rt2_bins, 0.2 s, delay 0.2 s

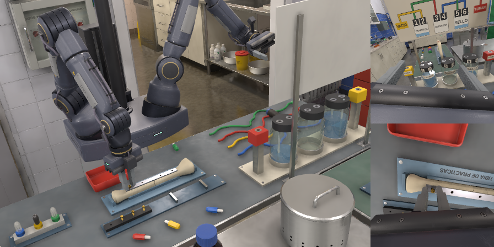R 421 -165 52, 0 0 -100, -25 97 0, 17. L 318 544 299, 100 -4 -8, -6 -96 -27, 110. Base. Camera 1340 -429 741, -78 41 -47, 51 86 -9

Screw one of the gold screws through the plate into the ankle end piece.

0 128 128 128 128 128 214 216 128 128 128 128 128 128 0 128 128 128
